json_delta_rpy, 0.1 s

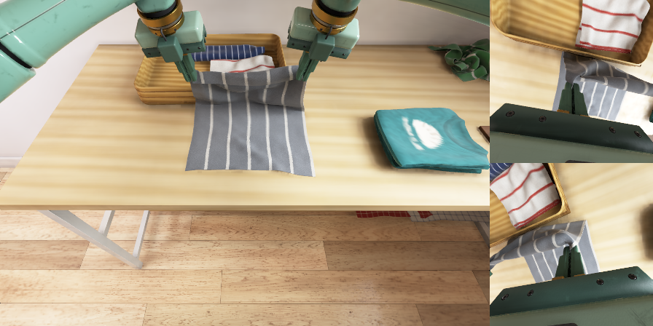R 644 -123 935, 22 12 -97, -11 -98 -14, 2. L 647 117 931, 22 -12 -97, -1 -99 12, 2. Base. Head 0 54. Camera 196 0 1236, 58 0 -81, 0 -100 0

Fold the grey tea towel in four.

{"right": {"position": {"x": -7.1, "y": -0.8, "z": -8.4}, "rotation": {"roll": -0.4, "pitch": 1.1, "yaw": 0.2}, "grip": 0.00}, "left": {"position": {"x": -6.7, "y": -1.1, "z": -8.4}, "rotation": {"roll": 0.3, "pitch": 1.1, "yaw": 0.0}, "grip": 0.05}}
